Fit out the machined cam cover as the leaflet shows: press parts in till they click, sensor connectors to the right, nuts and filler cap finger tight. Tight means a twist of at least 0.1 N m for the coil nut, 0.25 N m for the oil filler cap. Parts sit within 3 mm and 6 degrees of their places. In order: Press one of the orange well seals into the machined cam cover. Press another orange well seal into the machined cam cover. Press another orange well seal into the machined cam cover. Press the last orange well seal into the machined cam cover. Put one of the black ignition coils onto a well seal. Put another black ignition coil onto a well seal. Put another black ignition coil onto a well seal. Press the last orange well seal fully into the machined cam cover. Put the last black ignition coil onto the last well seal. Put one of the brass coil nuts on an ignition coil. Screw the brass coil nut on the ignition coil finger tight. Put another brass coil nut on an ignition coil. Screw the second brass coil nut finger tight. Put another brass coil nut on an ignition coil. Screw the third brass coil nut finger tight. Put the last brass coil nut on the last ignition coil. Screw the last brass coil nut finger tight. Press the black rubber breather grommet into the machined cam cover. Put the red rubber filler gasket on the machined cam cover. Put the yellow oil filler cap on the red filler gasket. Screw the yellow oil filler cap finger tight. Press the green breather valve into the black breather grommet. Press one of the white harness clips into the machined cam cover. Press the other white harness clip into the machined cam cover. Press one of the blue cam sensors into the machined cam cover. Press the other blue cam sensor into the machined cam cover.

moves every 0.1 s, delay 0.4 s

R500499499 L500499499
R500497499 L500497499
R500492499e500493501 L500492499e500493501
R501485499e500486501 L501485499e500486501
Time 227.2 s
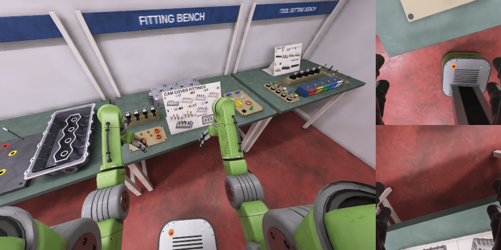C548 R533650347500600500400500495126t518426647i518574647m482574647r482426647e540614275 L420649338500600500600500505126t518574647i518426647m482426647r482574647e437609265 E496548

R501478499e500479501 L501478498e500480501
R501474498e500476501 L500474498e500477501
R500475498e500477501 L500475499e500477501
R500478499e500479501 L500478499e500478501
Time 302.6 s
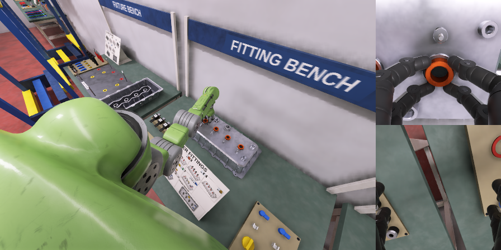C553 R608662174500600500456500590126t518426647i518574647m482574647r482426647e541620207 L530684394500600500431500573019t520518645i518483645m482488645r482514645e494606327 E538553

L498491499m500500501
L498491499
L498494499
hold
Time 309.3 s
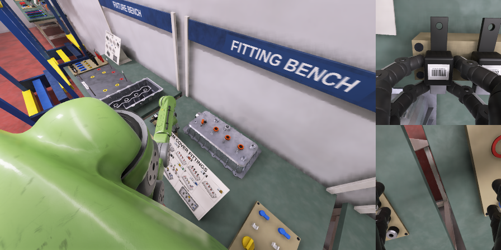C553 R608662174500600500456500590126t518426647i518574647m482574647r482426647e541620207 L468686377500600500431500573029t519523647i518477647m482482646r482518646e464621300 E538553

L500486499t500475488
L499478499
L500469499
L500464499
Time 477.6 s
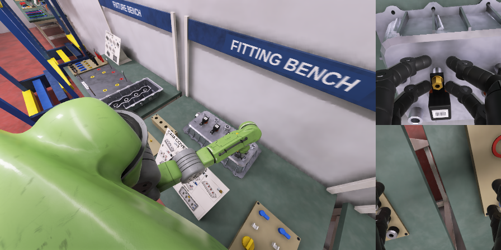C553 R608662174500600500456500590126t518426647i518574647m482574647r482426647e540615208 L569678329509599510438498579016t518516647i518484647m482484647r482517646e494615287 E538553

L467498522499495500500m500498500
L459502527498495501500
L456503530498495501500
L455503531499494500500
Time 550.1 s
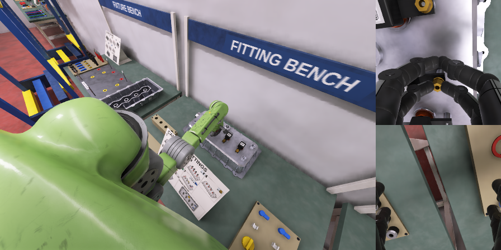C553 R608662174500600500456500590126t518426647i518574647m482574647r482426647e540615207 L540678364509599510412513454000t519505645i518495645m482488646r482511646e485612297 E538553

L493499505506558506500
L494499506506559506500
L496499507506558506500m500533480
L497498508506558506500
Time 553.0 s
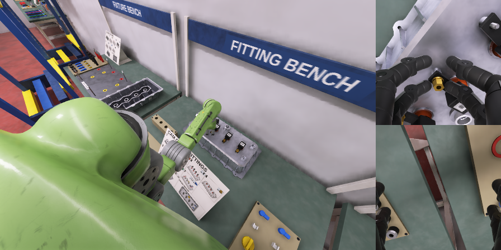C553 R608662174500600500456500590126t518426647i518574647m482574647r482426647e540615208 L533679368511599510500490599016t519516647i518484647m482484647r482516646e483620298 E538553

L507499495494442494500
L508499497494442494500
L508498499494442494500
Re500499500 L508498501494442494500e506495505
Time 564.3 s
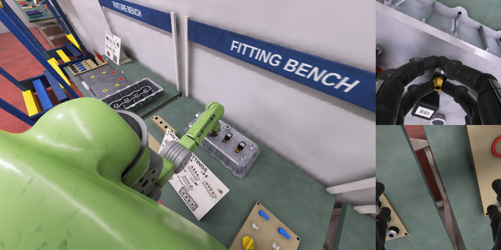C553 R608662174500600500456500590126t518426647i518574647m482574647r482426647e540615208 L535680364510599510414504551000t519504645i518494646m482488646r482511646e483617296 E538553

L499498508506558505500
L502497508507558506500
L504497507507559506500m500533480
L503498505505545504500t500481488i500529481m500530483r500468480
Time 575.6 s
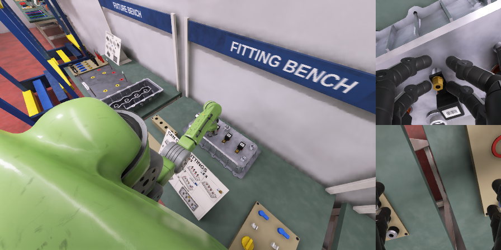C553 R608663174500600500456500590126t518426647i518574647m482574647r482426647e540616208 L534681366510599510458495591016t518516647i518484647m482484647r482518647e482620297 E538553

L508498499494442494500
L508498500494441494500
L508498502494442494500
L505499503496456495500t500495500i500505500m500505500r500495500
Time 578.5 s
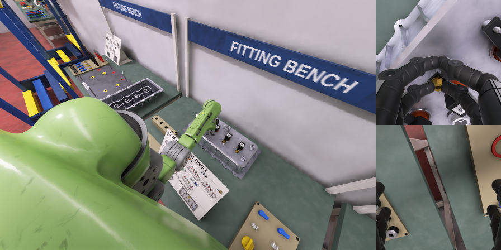C553 R608663174500600500456500590126t518426647i518574647m482574647r482426647e540616207 L533681368510599510513489599000t519504645i518495645m482489645r482511646e483621299 E538553

L500499500501504500500
hold
hold
hold
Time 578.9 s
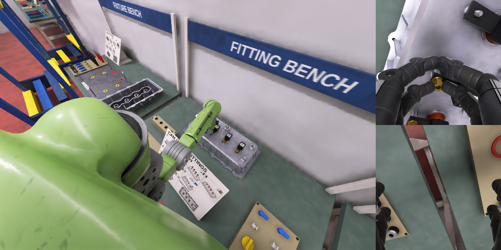C553 R608663174500600500456500590126t518426647i518574647m482574647r482426647e540616208 L533681369510599510537487592000t519504645i518495645m482489645r482512647e483621300 E538553

L500498500501505500500
L500498500501509501500
L500499500501509501500
L500499500501506500500
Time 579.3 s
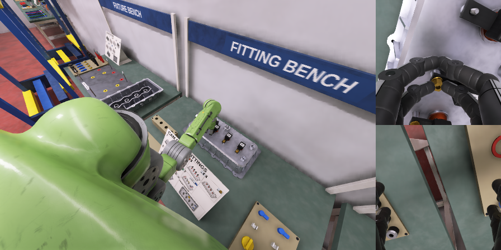C553 R608663174500600500456500590126t518426647i518574647m482574647r482426647e540616208 L534681370510599510540487591000t519504645i518495645m482489645r482512647e484622300 E538553

L500499499500503500500
hold
hold
L500498500501505500500
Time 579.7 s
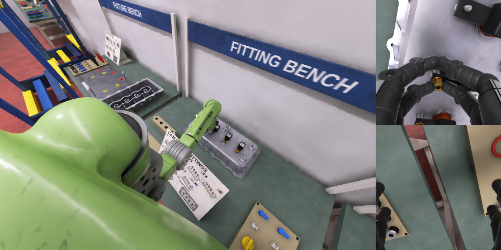C553 R608663174500600500456500590126t518426647i518574647m482574647r482426647e540616207 L534681370510599510548486587000t519504645i518495645m482489645r482512647e484622300 E538553

L500498500501510500500
L500498500501509500500
L500499500501506501500
hold
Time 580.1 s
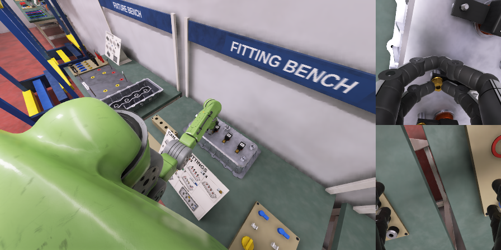C553 R608663174500600500456500590126t518426647i518574647m482574647r482426647e540616207 L534681370510599509550487585000t519504645i518495645m482489645r482512647e484622300 E538553

hold
hold
Lt500482489i500528482m500530483r500467480
Lt500493495i500514492m500517492r500480490
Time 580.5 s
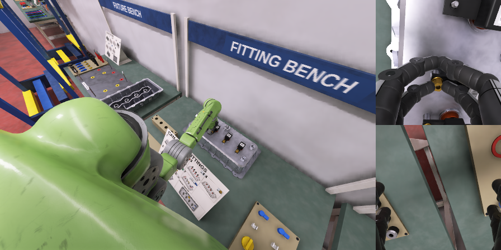C553 R608663174500600500456500590126t518426647i518574647m482574647r482426647e540616207 L534681370510599510560486579000t519504645i518495645m482489645r482512647e484622301 E538553

Lt500507500i500496500m500501500r500498498
Lt500511502i500489502m500495502r500504500
Lt500509502i500489502m500495502r500504500
Lm500496501r500504500
Lm500498500
hold
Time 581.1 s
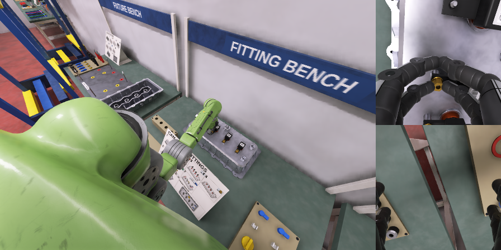C553 R608663174500600500456500590126t518426647i518574647m482574647r482426647e540616208 L534680371510599510560486579000t519507645i518495645m482488645r482513647e484622301 E538553

Lm500501500
Lr500503501
hold
hold
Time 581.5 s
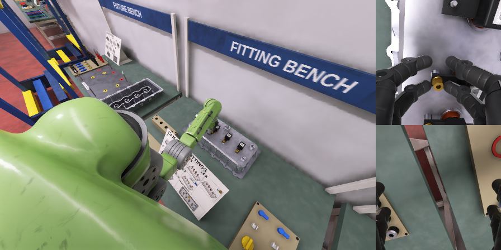C553 R608663174500600500456500590126t518426647i518574647m482574647r482426647e540616208 L534680371510599510560486578016t518516647i518484647m482483647r482515646e484622301 E538553

L500496500r500504501
L500493500
L499489499
L497486499t500503500i500497500m500497500
L489488500499496500500t500504500i500496500m500496500r500502500
L478492502498491500500r500501500
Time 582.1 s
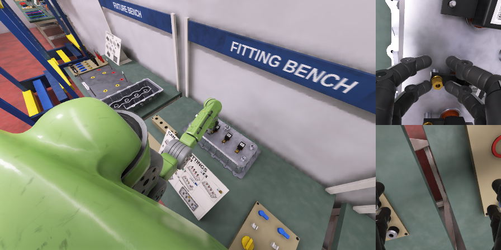C553 R608663174500600500456500590126t518426647i518574647m482574647r482426647e540616208 L534679371510599510560486578016t518516647i518484647m482484647r482517647e484622301 E538553

L464497504498485499500
L453500506497481499500
L448502506497479499500
L447503506497478500500
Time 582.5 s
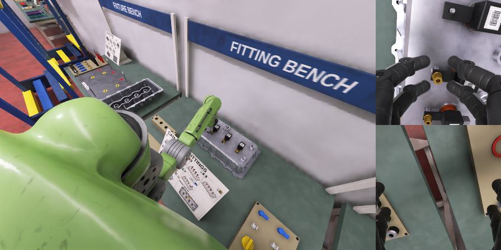C553 R608663174500600500456500590126t518426647i518574647m482574647r482426647e540616208 L531675371510599509557487581022t518519647i518481647m482481647r482520647e483620301 E538553

L447504506497478500500
L448505505497478500500
L448505504497478501500
L448506503498478501500
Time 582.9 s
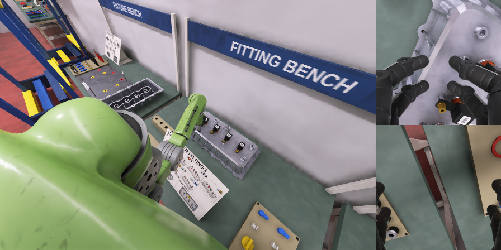C553 R608663174500600500456500590126t518426647i518574647m482574647r482426647e540616208 L511675374509599508531490595024t518520647i518480647m482480647r482520647e476620298 E538553

L448507503498478500500
L447507502498478500500
L447508501498478501500
L448509500498478501500
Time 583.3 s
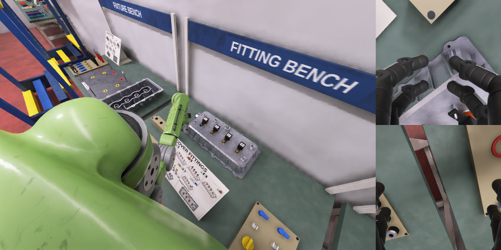C553 R608663174500600500456500590126t518426647i518574647m482574647r482426647e540616208 L488677377507600506497494600024t518520647i518480647m482480647r482520647e469620297 E538553

L448510500498478501500
L448512498498479501500
L449512498499479501500
L449512497499478502500
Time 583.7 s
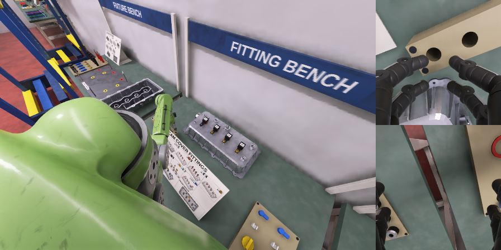C553 R608663174500600500456500590126t518426647i518574647m482574647r482426647e540616208 L465681378505600505464498593024t518520647i518480647m482480647r482520647e463621298 E538553

L449512496499478502500
L450513495498479501500
L451514496499479501500
L454513496499481502500
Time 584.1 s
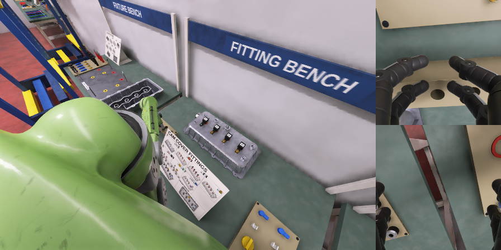C553 R608663174500600500456500590126t518426647i518574647m482574647r482426647e540616208 L442686378504600503435500576024t518520647i518480647m482480647r482520647e457621300 E538553

L464510497499485502500
L475506498499489502500
L487503498500494502500
hold
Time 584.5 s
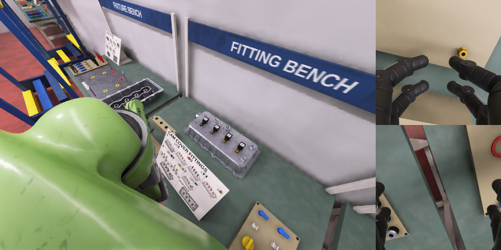C553 R608663174500600500456500590126t518426647i518574647m482574647r482426647e541616208 L420693376502600501414501551024t518520647i518480647m482480647r482520647e449621305 E538553

hold
hold
hold
hold
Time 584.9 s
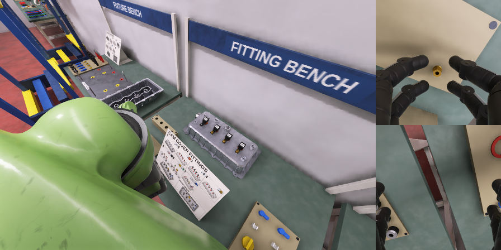C553 R608663174500600500456500590126t518426647i518574647m482574647r482426647e541616207 L410696376500600500408500539024t518520647i518480647m482480647r482520647e444621308 E538553

hold
L501499499
hold
hold
hold
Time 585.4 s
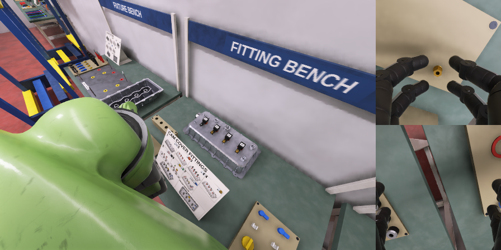C553 R608663174500600500456500590126t518426647i518574647m482574647r482426647e541616208 L410695376500600500408500539024t518520647i518480647m482480647r482520647e444621307 E538553

L500506499
L500513499
L500517499
L500517500
L501514499
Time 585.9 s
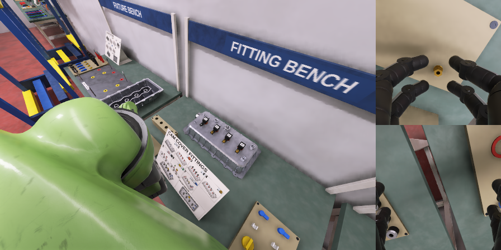C553 R608663174500600500456500590126t518426647i518574647m482574647r482426647e541616208 L411696376500600500408500539024t518520647i518480647m482480647r482520647e445621307 E538553

L501508499
L500503499
hold
hold
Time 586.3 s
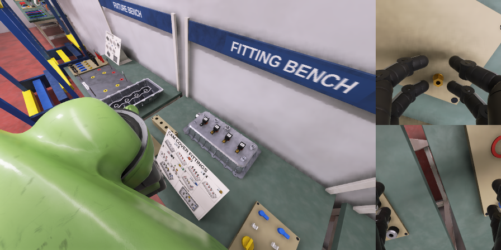C553 R608663174500600500456500590126t518426647i518574647m482574647r482426647e541616207 L411703376500600500408500539024t518520647i518480647m482480647r482520647e444623308 E538553

Lt500497500i500503500m500503500r500496500
Lt500494500i500505500m500506500r500494500
Li500505500r500494500
Lt500495500i500505500m500506500r500494500
Lt500497499i500504499m500504499r500495499
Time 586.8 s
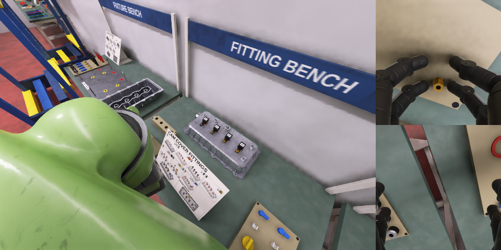C553 R608663174500600500456500590126t518426647i518574647m482574647r482426647e541616208 L411705376500600500408500539024t518520647i518480647m482480647r482520647e444624309 E538553

Lt500490496i500514495m500514494r500486494
L500498499t500485493i500521490m500522489r500477489
L500492499r500478489
L500486499t500505503i500494503m500501501r500500501
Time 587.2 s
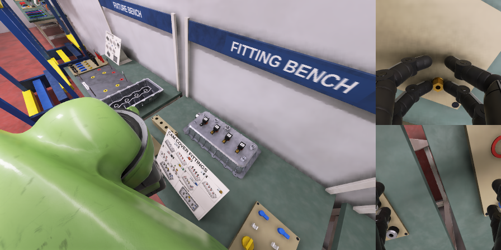C553 R608663174500600500456500590126t518426647i518574647m482574647r482426647e541616208 L411705376500600500408500539012t519514647i518485647m482486647r482514647e444624308 E538553

L500482500
L501482499
L501488499r500499499
L500495499m500503499r500498499
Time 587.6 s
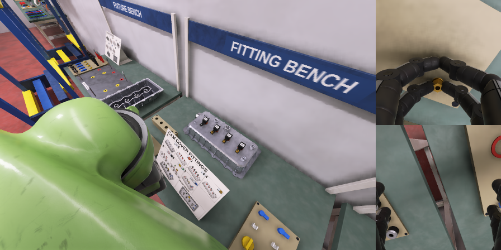C553 R608663174500600500456500590126t518426647i518574647m482574647r482426647e541616207 L411704376500600500408500539000t518506644i518495643m482488646r482511646e444624308 E538553

hold
Lm500504499r500497499
hold
L502499499m500504498r500496498
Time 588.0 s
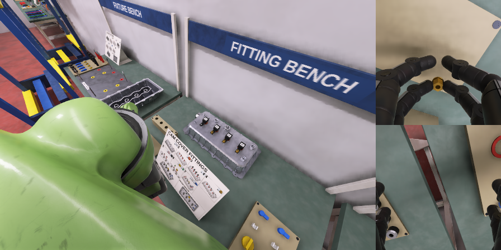C553 R608663174500600500456500590126t518426647i518574647m482574647r482426647e541616208 L411697376500600501408499539006t519511647i518489646m482487648r482513648e445622307 E538553

L510496500500501500500m500504498
L520492501500503500500
L532487501500504500500m500504498r500495498e515504493
L542484502500504500500m500505498e518502491
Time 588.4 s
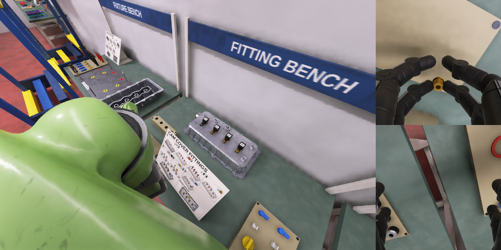C553 R608663174500600500456500590126t518426647i518574647m482574647r482426647e541616207 L411697376500600500408500539006t519511647i518489646m482487647r482513647e445622307 E538553

L547483502500505500500
L548483503500506500500r500495498
L548484503500505499500r500494498
L548485503499505499500
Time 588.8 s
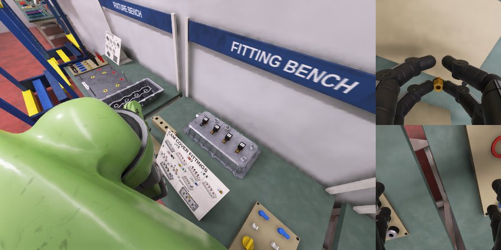C553 R608663174500600500456501590126t518426647i518574647m482574647r482426647e541616207 L420694376500600500409499543006t519511647i518489646m482487647r482513647e449622305 E538553

L548486503499506499500m500506498
L549487503500506499500r500494498
L549487504500505499500
L549488503500505499500r500493498
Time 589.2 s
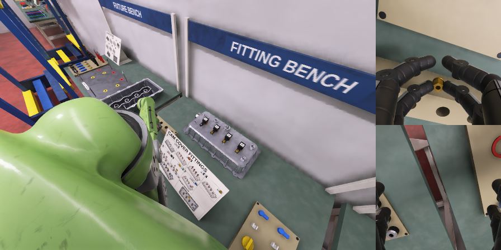C553 R608663174500600500456500590126t518426647i518574647m482574647r482426647e540616208 L440687378499600501413499549006t519511647i518489646m482487647r482513647e456621302 E538553

L550489503500505499500
L549490503499506499500m500507498
L549492503499506499500r500493498
L549493503500505499500
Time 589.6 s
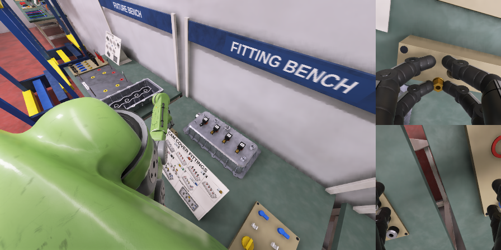C553 R608663174500600500456500590126t518426647i518574647m482574647r482426647e540616208 L462681379499600501418499557006t519511647i518489646m482487647r482513647e463619302 E538553

L550493503500505499500r500492498
L550493503500506499500r500492497
L548495503501506499500m500508497
L544495503501505499500
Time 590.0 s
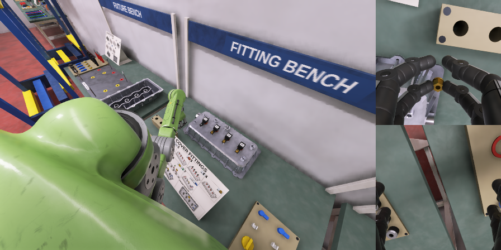C553 R608663174500600500456500590126t518426647i518574647m482574647r482426647e540616208 L484677380499600500423499563006t519511647i518489646m482487647r482513647e470616305 E538553

L535496502500504500500
L524497501500503499500r500492497
L512498500m500509497
L503499499
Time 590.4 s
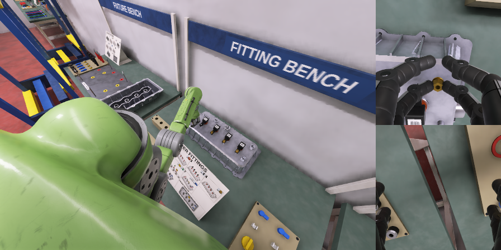C553 R608663174500600500456500590126t518426647i518574647m482574647r482426647e540616208 L506675382499600500428499570006t519511647i518489646m482487647r482512647e478613310 E538553

hold
Lr500492496
Lm500509496
Lr500491496
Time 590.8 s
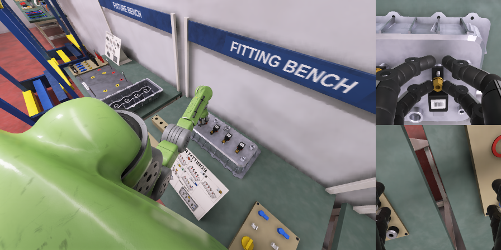C553 R608664174500600500456500590126t518426647i518574647m482574647r482426647e540616207 L517674382500600500431500573006t519511647i518489646m482487647r482512647e483610313 E538553

L499499500m500510496
hold
hold
hold
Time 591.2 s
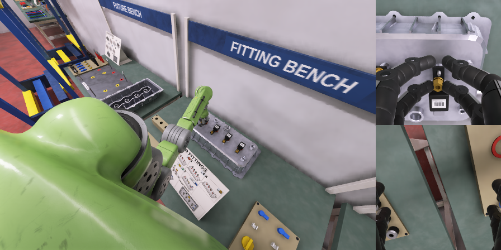C553 R608663174500600500456500590126t518426647i518574647m482574647r482426647e540616208 L518674382500600500431500573006t519511647i518489646m482487647r482512647e484610313 E538553

L499505499
L499510499r500490496
L499511499m500510496
L499509500
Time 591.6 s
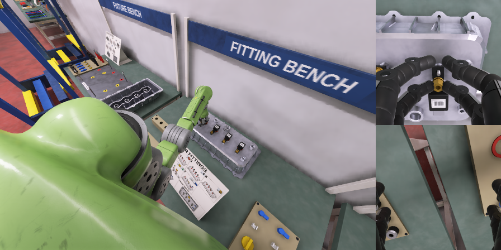C553 R608663174500600500456500590126t518426647i518574647m482574647r482426647e540616207 L517674382500600500431500573006t519511647i518489646m482488647r482512647e484610313 E538553

L499508499
L499505499
L499503499
Lr500489496
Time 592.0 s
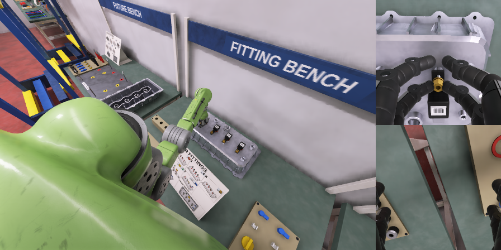C553 R608663174500600500456500590126t518426647i518574647m482574647r482426647e540616208 L517678382500600500431500573006t519511647i518489646m482488647r482512647e484612313 E538553

Lm500511496
hold
L499500499500504501500
L497499502500522501500
L496499504500541500500t500497500i500502500m500506498r500494498
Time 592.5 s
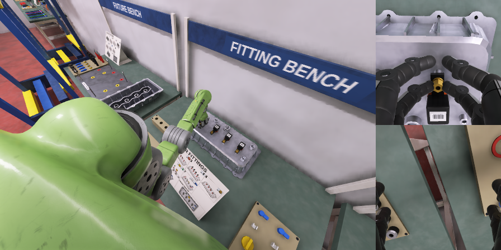C553 R608664174500600500456500590126t518426647i518574647m482574647r482426647e540616208 L517680383500600500431500573006t519511647i518489646m482488647r482512647e484613313 E538553

L496499506500549500500t500494500i500504501m500502500r500498500
L497499507501551500500i500504500m500501500r500499500
L498500507503551498500t500496500i500505500m500501500
L500500507506551496500t500497498i500505497m500506497r500493497
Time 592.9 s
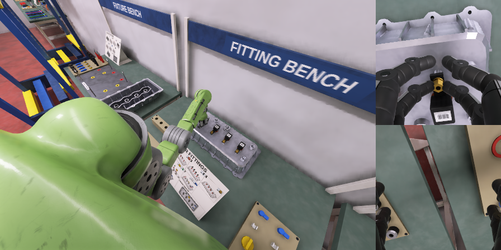C553 R608664174500600500456500590126t518426647i518574647m482574647r482426647e540616208 L517680383500600500450500587006t519511647i518489646m482488647r482513647e484613313 E538553

L502499506508552497500t500490494i500516492m500518492r500482492
L503499505509548498500t500486492i500521488m500524488r500476488
L502499502506530498500t500492495i500513493m500517492r500482492
L501499500502510499500t500503499i500500498m500504497r500494497
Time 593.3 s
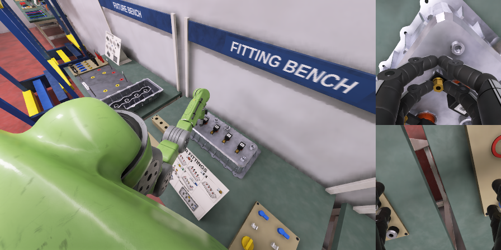C553 R608663174500600500456500590126t518426647i518574647m482574647r482426647e540616207 L516680387503600503525497597000t519506647i518492647m482487647r482514647e483616315 E538553

Lt500511501i500491501m500496500r500502499
Lt500510501i500490501m500495500r500504499
Lm500495501r500504500
Li500496501m500497501
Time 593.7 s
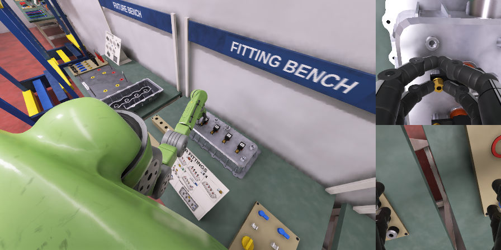C553 R608663174500600500456500590126t518426647i518574647m482574647r482426647e540616207 L517680389509599509572487568000t519505645i518494645m482489646r482513647e481621312 E538553

L499499499m500499500r500503501
L499499499500496499500r500503501
L497500496498475497500
L495500493496453495500
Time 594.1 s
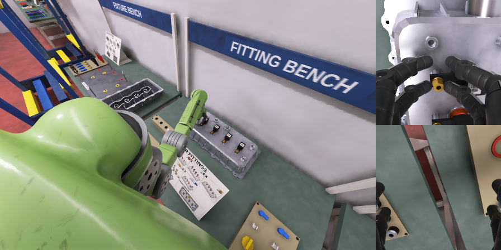C553 R608663174500600500456500590126t518426647i518574647m482574647r482426647e540616208 L517680389509599509572487568015t518516646i518485646m482484646r482515646e481621312 E538553

L496501491495444494500
L498501490495442494500
L500500490494442495500r500499500
L502500491494443494500
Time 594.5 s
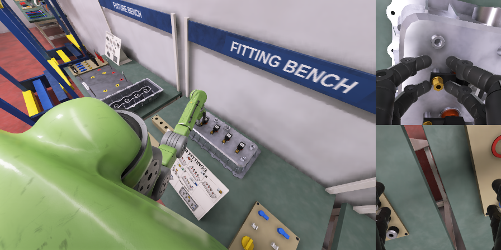C553 R608663174500600500456500590126t518426647i518574647m482574647r482426647e540616207 L516680388510599509551487585016t518516646i518484647m482483646r482516646e480621311 E538553

L504500492494442494500
L506500492494442494500r500499500
L507499494494442494500
L507499496494442494500
